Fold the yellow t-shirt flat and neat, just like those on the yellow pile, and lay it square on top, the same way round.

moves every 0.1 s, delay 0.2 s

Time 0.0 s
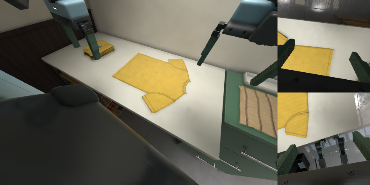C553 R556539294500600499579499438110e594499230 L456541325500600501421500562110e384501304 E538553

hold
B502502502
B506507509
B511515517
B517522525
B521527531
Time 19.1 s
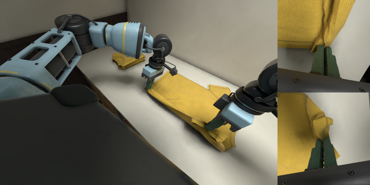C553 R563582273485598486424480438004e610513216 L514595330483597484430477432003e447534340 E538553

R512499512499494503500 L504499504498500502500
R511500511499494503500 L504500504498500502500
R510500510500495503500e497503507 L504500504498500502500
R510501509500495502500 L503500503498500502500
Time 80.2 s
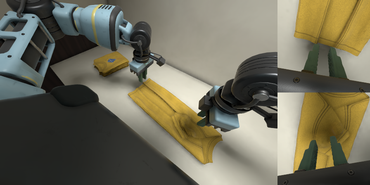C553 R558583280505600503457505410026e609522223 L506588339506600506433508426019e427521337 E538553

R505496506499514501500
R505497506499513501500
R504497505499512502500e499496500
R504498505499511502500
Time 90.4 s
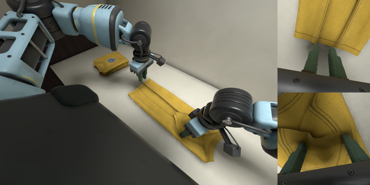C553 R555604275500600500411500455073e611532224 L506587339506600506433508426019e427521337 E538553

R507501504
R508501504
hold
R502501501
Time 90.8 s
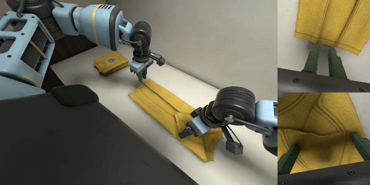C553 R558604276499600500411500455104e611532223 L506587339506600506433508426019e427521337 E538553

hold
hold
R500498500
R500495500
R501492501500500499500
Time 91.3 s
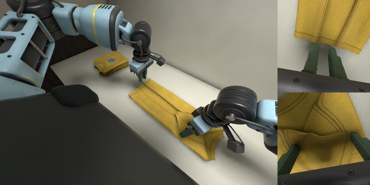C553 R559604277499600500411500455104e611532223 L506587339506600506433508426019e427521337 E538553

R500489501
R500486501
R500484501
R501482503500501500500
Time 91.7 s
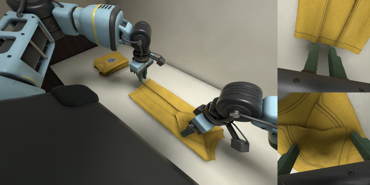C553 R559600277500600500411500455104e611530223 L506587339506600506433508426019e427521337 E538553

R501481505500502500500
R502480509500503500500
R503479514500503500500
R504479518500503500500
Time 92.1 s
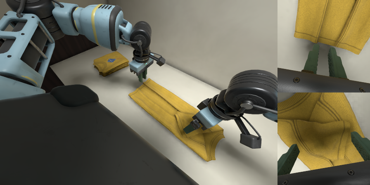C553 R559592279500600500410500457104e611527222 L506587339506600506433508426019e427521337 E538553

R504479519500503500500e491487509
R504482518500503500500
R504485515500503499500
R502492508
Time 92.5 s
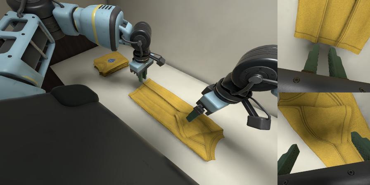C553 R561583287500600500408500461104e608522225 L506588339506600506433509426019e427521337 E538553

R500497503500500500500
hold
hold
B499500500
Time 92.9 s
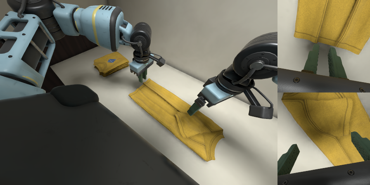C553 R562580290501600500407500463104e606520227 L506588339506600506433508426019e427521337 E538553

B490501501
B476502503
B466502504
B467502504
B478501503
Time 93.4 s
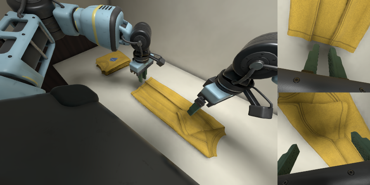C553 R562580290500600500407500463104e607520228 L506588339506600506433508426019e428521338 E538553

B491501505
B498505517
B496511535
B492515547
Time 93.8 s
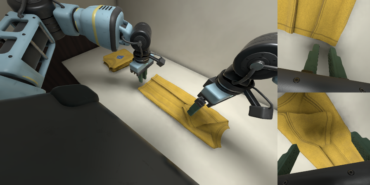C552 R562580290501600500407501463104e606520227 L506588339506600506433509426019e428521338 E538553

B490515546
B492511534
B497505517
hold
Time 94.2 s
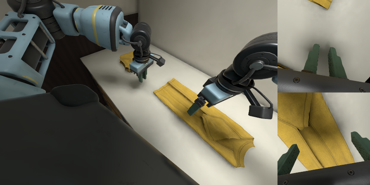C553 R562580290501600500407501463104e608520225 L507588339506600506433509426019e431521338 E538553

hold
hold
hold
hold
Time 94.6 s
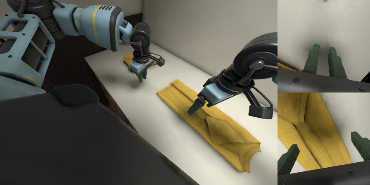C553 R562580290501600500407500463104e606520227 L506588339506600506433508426019e427521337 E538553

hold
R499500502500497500492 L507499502500498500514
R497500504500494499500 L514498503499495500500
R496500505500492498492 L519498504499493501500
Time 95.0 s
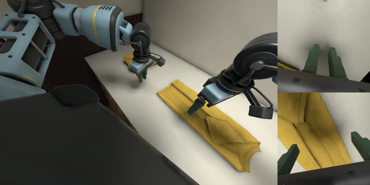C553 R562580290501600500407500462104e606520227 L507588339506600506434508426022e427521337 E538553

R495500505500491498500 L520498505499493501500
R495501506501490499492 L521498505499493500500
R495501506501489499500 L522499505500492500500
R494501507500488498492 L524498505500491501500
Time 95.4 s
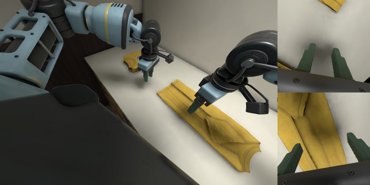C553 R560580292503600500413503451083e604520230 L515587341505600505441507419033e436520338 E538553

R494501508500488498500 L525498505499490501500
R493501508501488498492 L525499505499490500500
R493501508501487498500 L525499506499490500500
R493502509501486498492 L525498505499489500500e527498496
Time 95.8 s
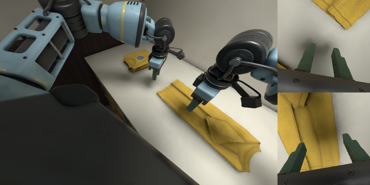C553 R557580295505600502423505436067e602521233 L526586343503600504453505412033e447520338 E538553

R493502510500486497500 L524499505499489501500e527499495
R492502510500486497492 L524500505499489501500e526500494
R491503510501485498500 L522500504499489500500
R492503510501485498492 L521499503499488500500
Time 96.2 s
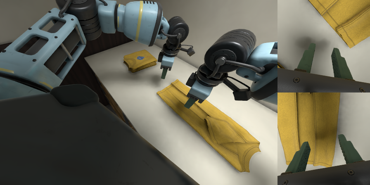C552 R554581299508600503439508421051e598522237 L537586346501600502468503405033e459520336 E538553

R492502510501485497500 L519500502499488501500
R491503510501484497493 L517500501499488501500
R491503511500484498500 L514500501499488500500
R491503511499484498500 L512501501500488500500
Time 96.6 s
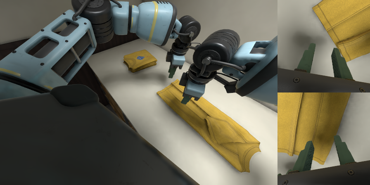C553 R550582304511599507460511409035e594522241 L546586347500600501486501401033e469521333 E538553

R491503511499484497500 L511501500500488500500
R491504511499483496500 L511501499500488500500
R491504511499483496500 L511502499500488500500
R491505511499484497500 L510503500500488500500
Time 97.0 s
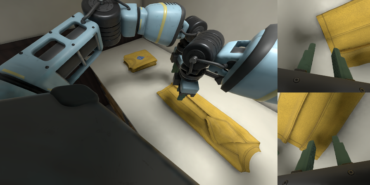C553 R546584309512599508484510402034e590523245 L551586347500600500505500400033e476523331 E538553

R491505511499484497500 L509504499500488500500
R492505510499484497500 L508504499500489500500
R492506510499485497500 L508504499501489500500
R492507511499485497500 L507505500501489500500
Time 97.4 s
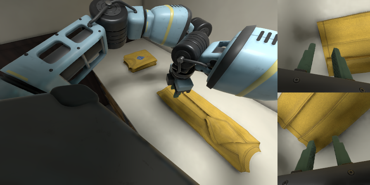C553 R542586314515598510510509401034e584525249 L555587346500600499523500403033e481524329 E538553

R492506511499486497500 L506505500500490500500
R492505510499487497500 L505505499500490500500
R492505509499487497500 L504505499500490500500
R493506509499487497500 L504505498500491500500
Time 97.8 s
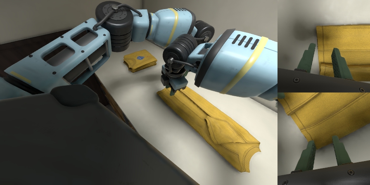C553 R539589318517598512532506405034e579527252 L558589346500600500539500408033e484525327 E538553

R493506508499488497500 L503505499500492500500
R494505508499489498500 L502505499500493500500
R494505507499490498500 L502504499500493500500
R495504506499491498500 L502503499500493500500
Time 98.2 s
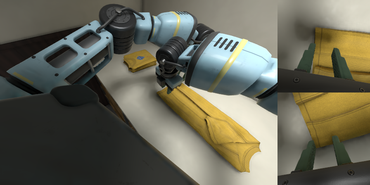C553 R536591322519597513550502413034e574528255 L560592346500600500551500414033e486527326 E538553

R496503506500493498500 L501503499500494500500
R497502504500496499500
hold
hold
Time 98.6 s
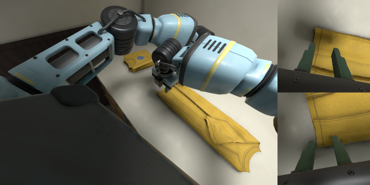C553 R534593325520597515560500420034e570529257 L560593345500600500559500419033e487528326 E538553

L500500500
R500501500 L500501500
R501505499 L501505500
R503511498 L502510500
R504515497 L503514500
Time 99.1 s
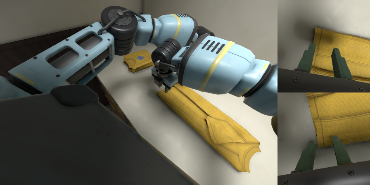C553 R534593325520597514560500420034e570530257 L560593345500600500559500419033e487528326 E538553

R504516497 L503515501
R503516498 L502514501
R502513498500500501500 L502512500
R501507498 L501507500
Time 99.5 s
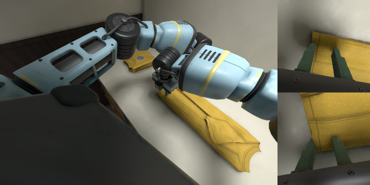C553 R535600324520597514560500420034e571533256 L562599345500600500559500419033e489531325 E538553

hold
R500500500
hold
hold
R501501501 L500501500
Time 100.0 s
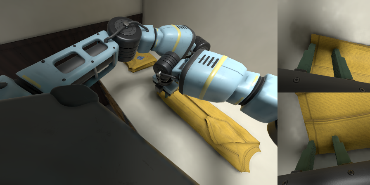C553 R536603323519597514560500420034e572535256 L562602345500600500559500419033e489533325 E538553

R501502501 L500503500
R500503500 L500504500
R500503500 L500504500
R500503501 L500504500
R501503501 L500504500
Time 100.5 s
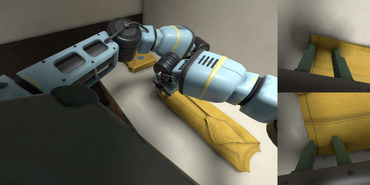C553 R536603323519597514560500420034e572535256 L562603346500600500559500419033e489534325 E538553

R501504500 L500504500
R501504500
R501504501
hold
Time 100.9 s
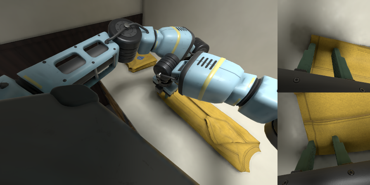C552 R536605324519597515560500420034e572536256 L562603346500600500559500419033e490534325 E538553

hold
L500504500
R501503500
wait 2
R501503500500500500492 L500504500500500500492
hold
R500503500500500500492 L500504500500500500492
hold
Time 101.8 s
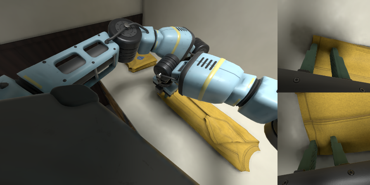C552 R536605324519597515560501420027e573536257 L562604346500600501559501419026e490534325 E538553

R500504501500500500492 L500504500499500500492
hold
R501503500499500500495 L500505500499500500495
hold
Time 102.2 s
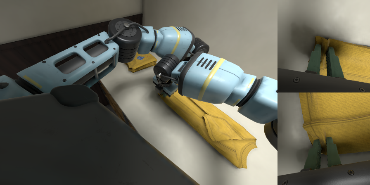C552 R536605324519597515560501420013e572536257 L562603346500600500559500419012e490534325 E538553

R500504500500500500497 L500504500500500500497
hold
hold
hold
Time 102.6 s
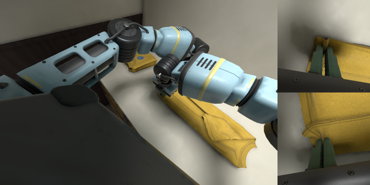C552 R536605324519597515560501420003e572536257 L562603346500600500559500419006e489534325 E538553

R500503500499500500497 L500505501500500500497
hold
L499504500
hold
R500504500 L500504501
hold
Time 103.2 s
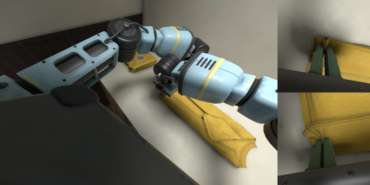C552 R536605324519597515560500420003e572536257 L562603346501600501559500419006e489534325 E538553

hold
hold
R500503500
L500505501
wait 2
R500499500501500500500 L500500500
R500495500 L500496500
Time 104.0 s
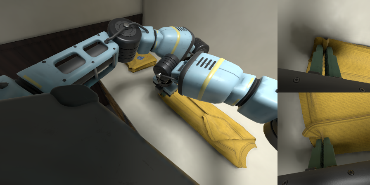C552 R536605324519597515560500420003e572536257 L562603346501600501559500419006e489534325 E538553

R501490500501500500500 L500491500
R501485499501500500500 L500486500501500500500
R501483499502499500500 L501483499502500500500
R501484498 L502483498
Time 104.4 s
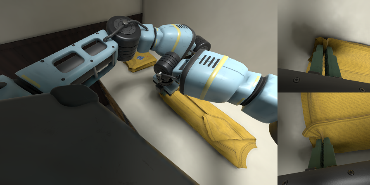C553 R536602324519597516560501420003e573534256 L562601345500600501559500419006e489533325 E538553

R503484497501500500500 L502484498501500500500
R503485496501500500500 L503485497501500500500
R503487496501500500500 L503487496501500500500
R502489497501500500500 L503490496501500500500
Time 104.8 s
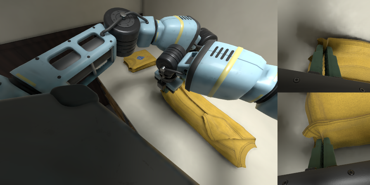C553 R537594323519596518561503421003e575530255 L563593344500600503559502419006e489528325 E538553

R501494498 L502494498
hold
hold
hold
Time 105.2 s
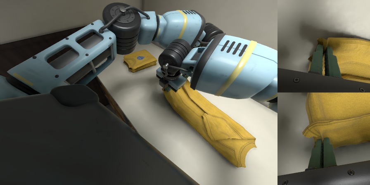C553 R538591321519596519561504421003e577527253 L564590343500600504559503419006e489526324 E538553

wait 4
Le500505501
hold
L500500500e498508502
R501497499501500500500 L501496499501500500500e498507502
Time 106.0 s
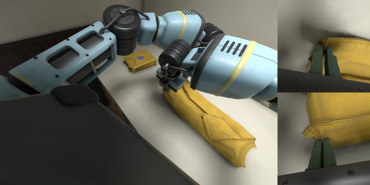C553 R538591321519596519561504421003e577527253 L564590343500600504559503419006e489527324 E538553

R502492498502500499500 L502493497e498501500
R504489496502501499500 L503489495502500499500e500495500
R505486494502501499500 L505485494503500499500e501488498
R505486492502500499500 L506486493502500499500
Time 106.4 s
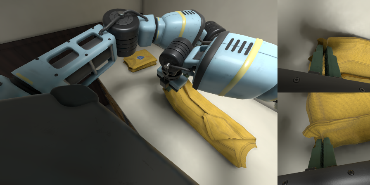C553 R539588321520596521560505420003e578526252 L564587342500600505559504419006e489528325 E538553

R507485491502500499500 L507486491502500499500
R508485490502500499500 L508485489503500499500
R508485489503500499500 L509485488503500499500
R509485487504501499500 L510485487503500499500
